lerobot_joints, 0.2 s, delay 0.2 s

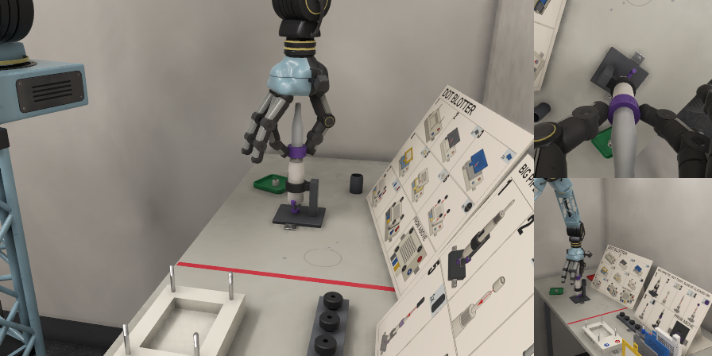R joints 86 39 36 118 -39 36 -162, 366 -479 977, -1 0 -100, -74 67 1, 32, tips 0 -28 175, 30 94 176, 0 27 178, -30 95 177. Torso joints 601. Base. Camera -500 -879 1250, 83 45 -34, 48 -88 0
{"j1.pos": 86.1, "j2.pos": 38.6, "j3.pos": 35.6, "j4.pos": 118.0, "j5.pos": -38.8, "j6.pos": 35.7, "j7.pos": -161.6, "grip.pos": 21, "thumb_x.pos": 0.0, "thumb_y.pos": -28.1, "thumb_z.pos": 175.3, "index_x.pos": 30.3, "index_y.pos": 94.0, "index_z.pos": 175.9, "middle_x.pos": 0.0, "middle_y.pos": 27.2, "middle_z.pos": 178.4, "ring_x.pos": -30.3, "ring_y.pos": 95.1, "ring_z.pos": 176.6, "t1.pos": 601.3, "forward.pos": 0.0, "left.pos": 0.0, "turn_left.pos": 0.0}

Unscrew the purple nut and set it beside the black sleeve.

{"j1.pos": 85.9, "j2.pos": 38.1, "j3.pos": 35.0, "j4.pos": 117.9, "j5.pos": -38.1, "j6.pos": 35.6, "j7.pos": -159.9, "grip.pos": 23, "thumb_x.pos": 0.0, "thumb_y.pos": -30.2, "thumb_z.pos": 175.4, "index_x.pos": 30.3, "index_y.pos": 94.0, "index_z.pos": 175.9, "middle_x.pos": 0.0, "middle_y.pos": 28.4, "middle_z.pos": 178.2, "ring_x.pos": -30.3, "ring_y.pos": 95.6, "ring_z.pos": 176.0, "t1.pos": 601.4, "forward.pos": -0.1, "left.pos": 0.0, "turn_left.pos": -0.1}
